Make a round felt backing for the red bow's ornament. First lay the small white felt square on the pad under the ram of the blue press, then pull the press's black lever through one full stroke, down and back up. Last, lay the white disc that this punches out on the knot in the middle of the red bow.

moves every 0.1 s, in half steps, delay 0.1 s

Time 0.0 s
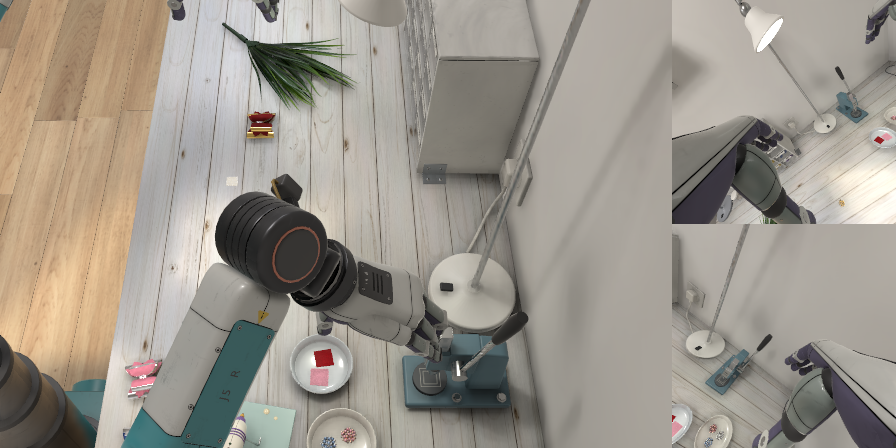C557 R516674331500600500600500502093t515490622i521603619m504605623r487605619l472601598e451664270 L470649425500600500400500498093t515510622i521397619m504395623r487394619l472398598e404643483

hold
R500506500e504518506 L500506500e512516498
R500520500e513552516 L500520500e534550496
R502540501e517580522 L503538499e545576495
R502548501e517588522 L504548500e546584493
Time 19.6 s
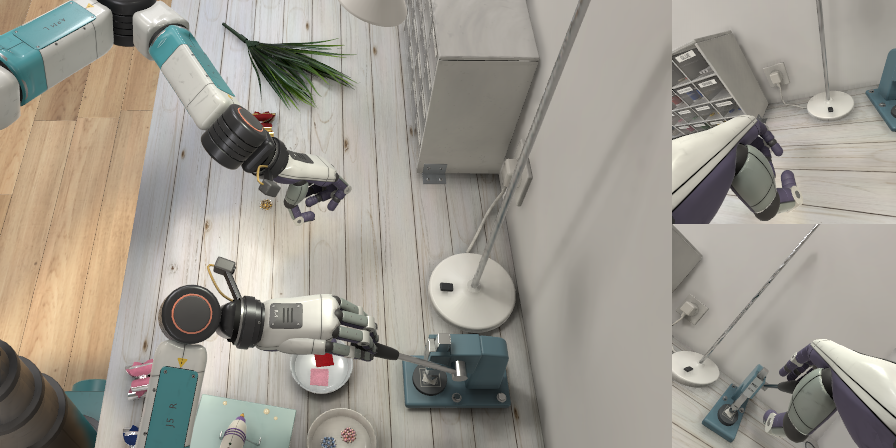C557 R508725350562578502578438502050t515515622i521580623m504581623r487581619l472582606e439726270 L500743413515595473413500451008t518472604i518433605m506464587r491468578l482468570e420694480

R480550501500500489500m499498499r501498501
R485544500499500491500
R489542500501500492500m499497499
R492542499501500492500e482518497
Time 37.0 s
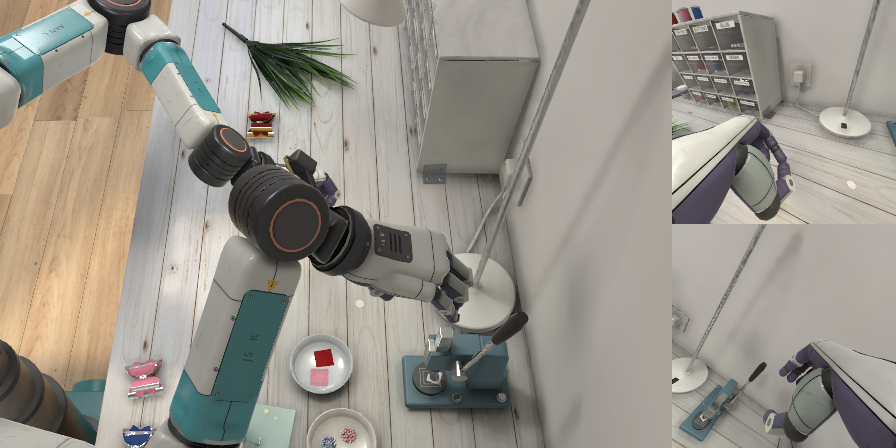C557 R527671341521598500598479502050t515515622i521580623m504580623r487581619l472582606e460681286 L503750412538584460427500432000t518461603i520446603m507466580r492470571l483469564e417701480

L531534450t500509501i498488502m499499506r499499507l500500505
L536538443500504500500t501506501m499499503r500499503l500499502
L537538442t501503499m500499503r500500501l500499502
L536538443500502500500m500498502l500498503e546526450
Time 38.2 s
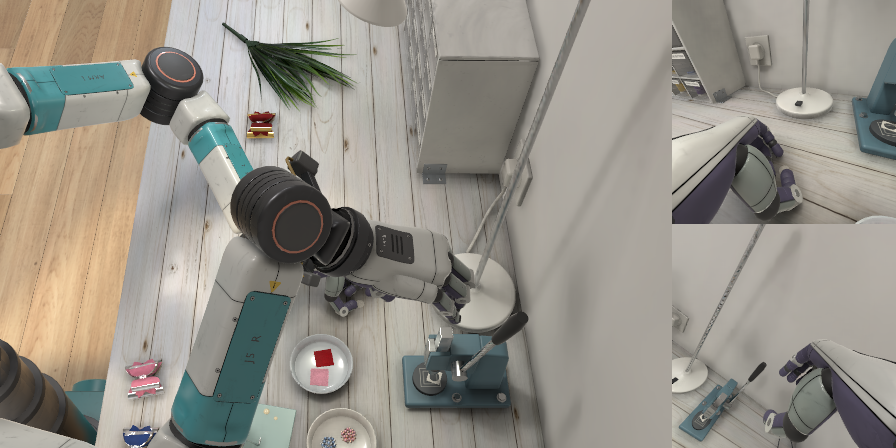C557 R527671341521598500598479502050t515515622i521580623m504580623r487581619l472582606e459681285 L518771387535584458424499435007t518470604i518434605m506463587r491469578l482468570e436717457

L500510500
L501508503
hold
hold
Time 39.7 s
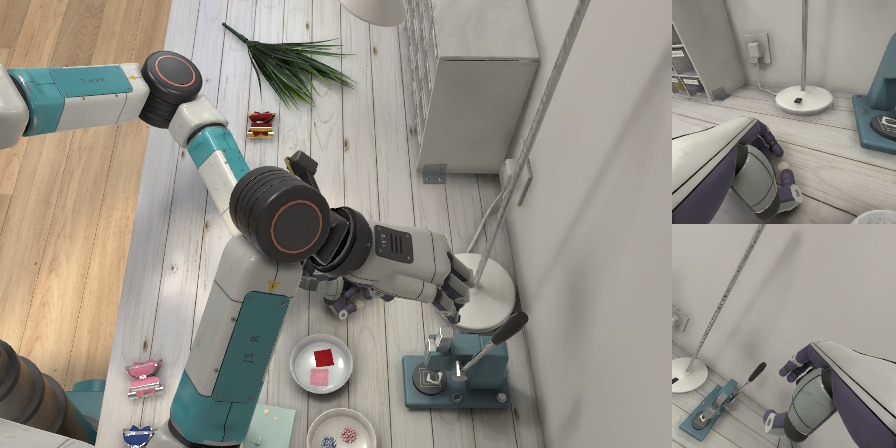C557 R527671341521598501598479502050t515515622i521580623m504580623r487581619l472582606e460681286 L518773387536584459424500435007t518470604i518434605m506463587r491469578l482468570e436718457

L500502500i499498501e504494500
L500504500
Li499498502
hold
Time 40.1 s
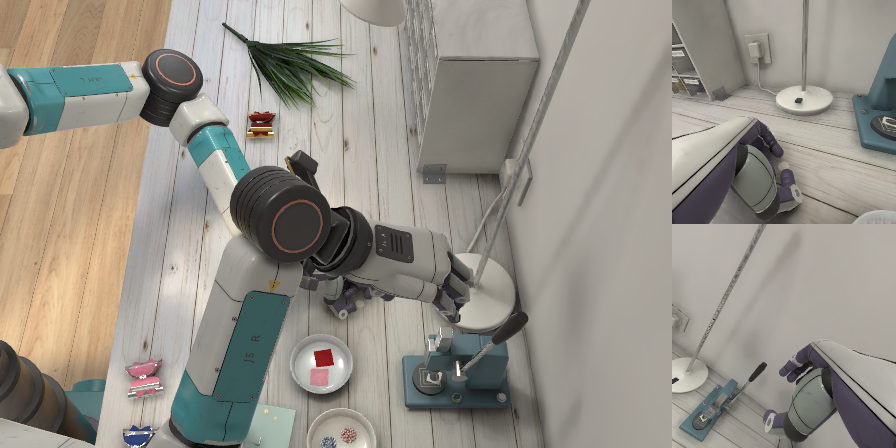C557 R527671341521598501598479502050t515515622i521580623m504580623r487581619l472582606e460681286 L518773387536584459424500435007t518470604i518435605m506463587r491469578l482468570e436717457

R500498500 L499502502
R501500498 L500502500
L501500498
L502498496
L502500496i499497501
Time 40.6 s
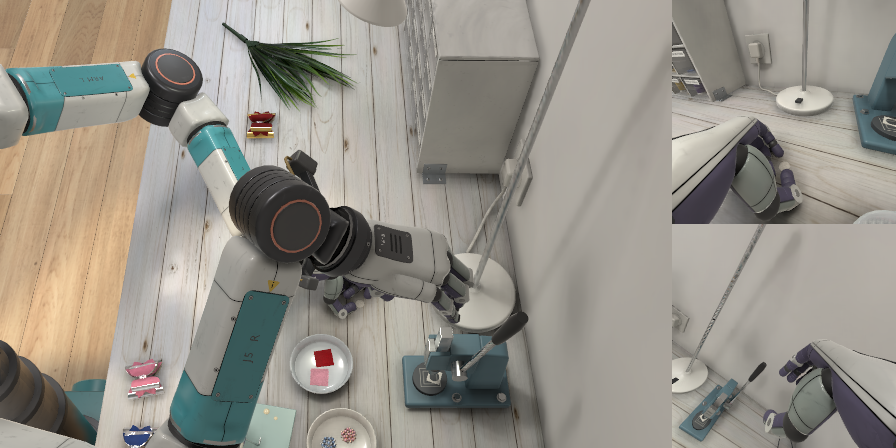C557 R527671341521598501598479502050t515515622i521580623m504580623r487581619l472582606e460681286 L518773387536584459424500435007t518470604i518434605m506463587r491469578l482468570e436717457

R498498499 L501504498i499497501
R497498501 L500504500
L500504500
hold
hold
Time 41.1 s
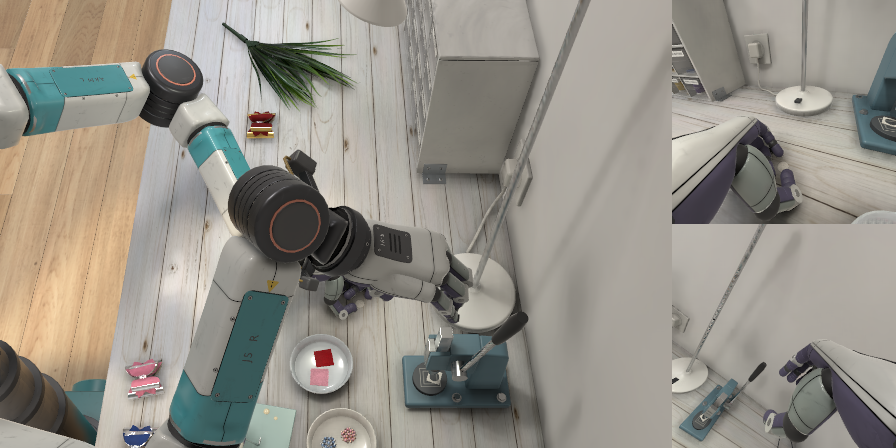C557 R527670341521598501598479502050t515515622i521580623m504580623r487581619l472582606e460681286 L518773387536584459424501435007t518470604i518434605m506463587r491469578l482468570e436717457

Lt499497500i500502500
Lt500495501i501504500
Li501504500
Lt500497500i501504500
Li500505499
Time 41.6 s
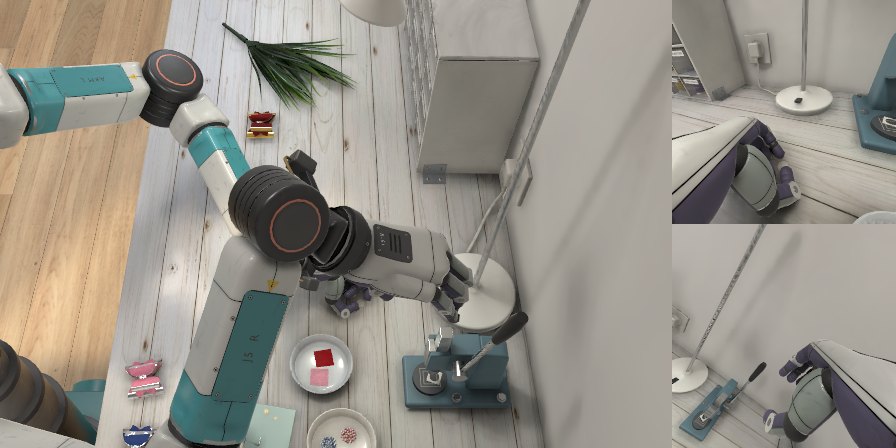C557 R527671341521598501598479502050t515515622i521580623m504580623r487581619l472582606e460681286 L518773387536584459424500435001t518466604i519438605m506463587r491469578l482468570e436717457

Lt499499500i500505499
Lt499498500i500505499
Lt499499500i500501500
Lt499499499i500503498m500501498r500500498l501500499
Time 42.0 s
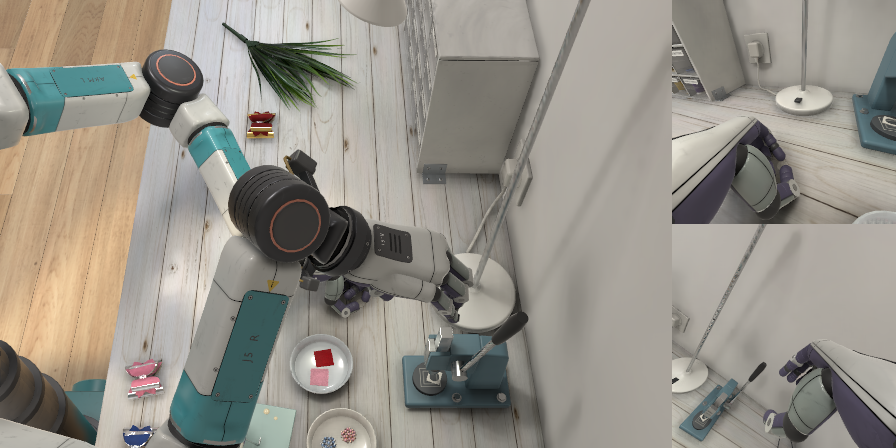C557 R527671341521598501598479502050t515515622i521580623m504580623r487581619l472582606e460681286 L518773387536584459424500435000t518465604i519442604m506463587r491469578l482468570e436717457

R500500500 Lt500497498i501504497m500502496r500501496l501501496
L500500500t500496498i501505497m500502496
L499496497m500502496r500501496l501501496
R500500500 L501488498t500497499m500502496r500501496l501501496
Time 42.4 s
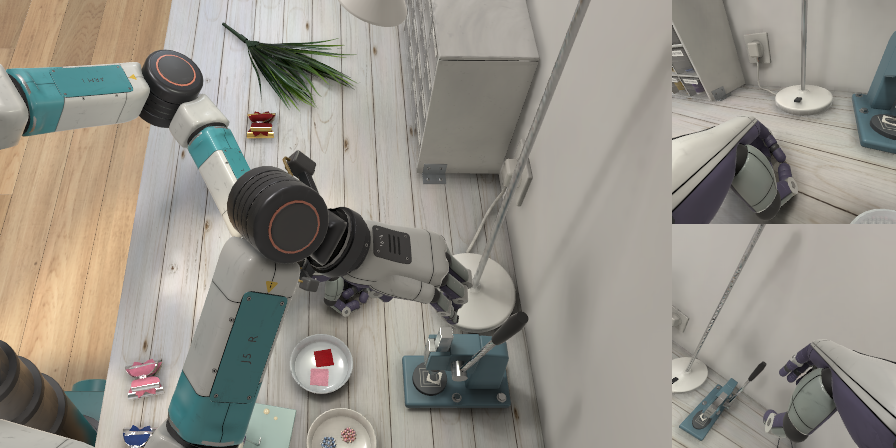C557 R527671341521598501598479502050t515515622i521580623m504580623r487581619l472582606e459681285 L518773387535584459424500435000t518462602i520446601m506465583r491469575l482469566e436717457

R500498500 L502482501t500497500i500502500m500501496r500501496l501500496
L501478503i500502500m500501496r500501496l501500496
L499486502t500497500i500502499m500501496r500501496l501500497
Lt500499500i500501499m500501496r500501496
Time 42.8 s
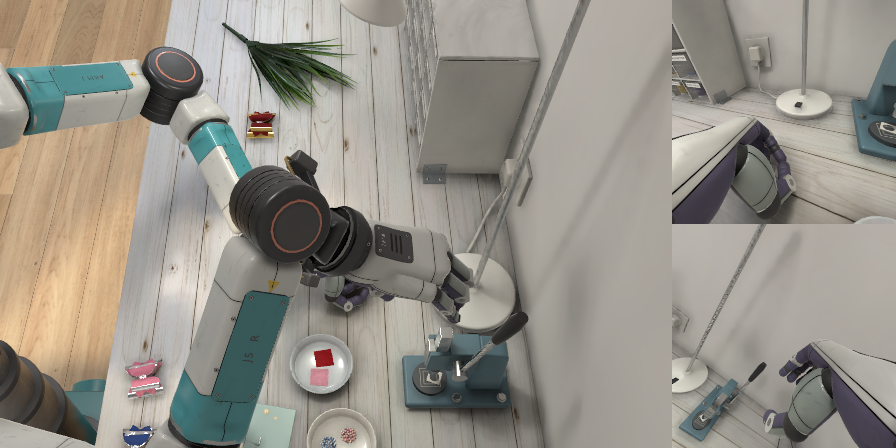C557 R527671341521598501598479502050t515515622i521580623m504580623r487581619l472582606e460681286 L519770387536584459424500435000t518460602i520448602m506467578r492471571l483469561e436716457

Lt500499500i500501500m500500498r500500497l500500501
L500498500502500501500m500499500r500499499
L497498501508500507500t500503501i500496501m500499503r500499502l500499505
R500498500 L497498501514500512500t499507501i498489503m500498507r500498505l500499505
L497500501519500516500t499511502i498486503m500498506r499498505
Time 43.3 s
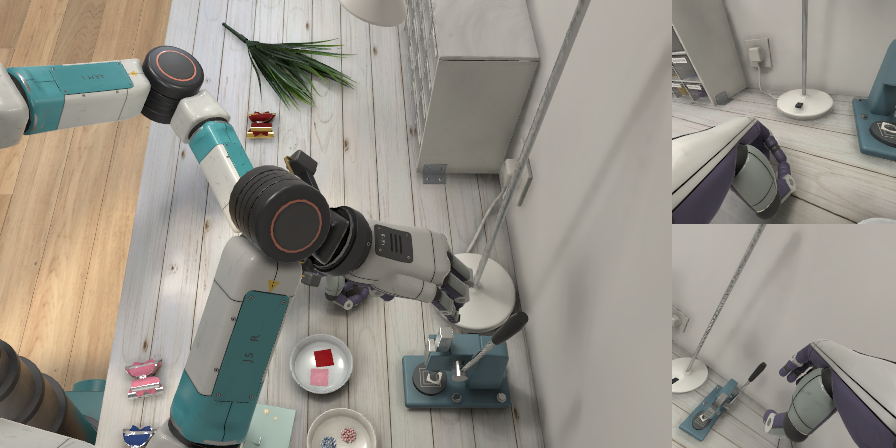C557 R527671341521598501598479502050t515515622i521580623m504580623r487581619l472582606e460681286 L518769388534586461424500435000t518460603i520447602m507467576r492470570l483469561e437715457

L499498502522500520500t500510502i498489502m500497505r500499503l500500505
L497498501524500521500m500499503r500499503l500500505
L497498501524500521500t500503499m500499503r500500502
L497500501522500520500r500500502
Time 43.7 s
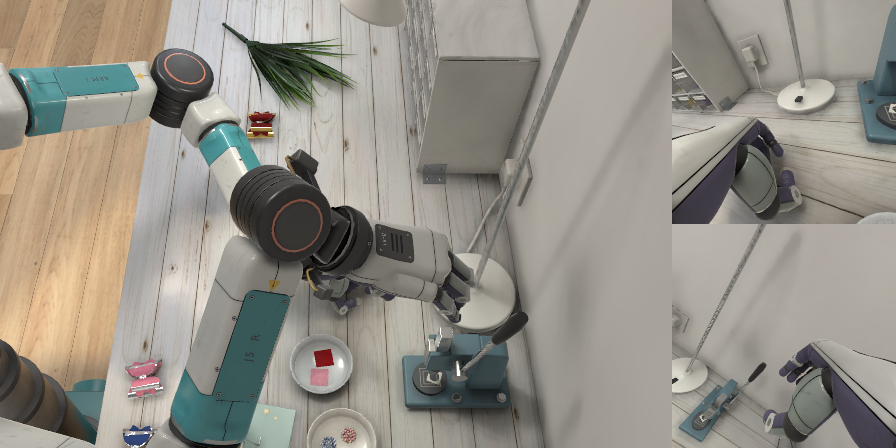C557 R527670341521598501598479502050t515515622i521580623m504580623r487581619l472582606e460681286 L518770389521594475424500435008t517471605i518433605m507464583r492469576l483469567e442712452

L499500502522500520500m500500502l500499502
L499500502522500520500e528482464
L498500499521500517500
L498506499516500513500
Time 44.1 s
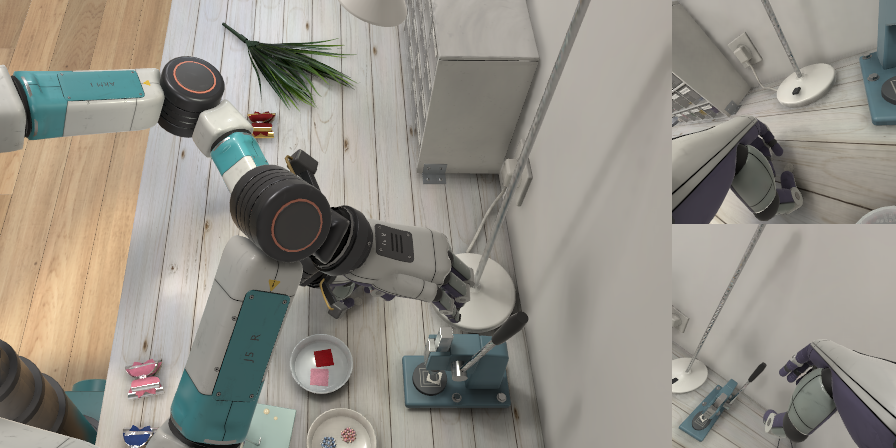C557 R527670341521598500598479502050t515515622i521580623m504580623r487581619l472582606e460681286 L517770390505600494424500435009t517472604i518432605m507464586r492468578l482468570e449708443

L497512501510500508500
L497512501
L500510500
R501500498 L501506498
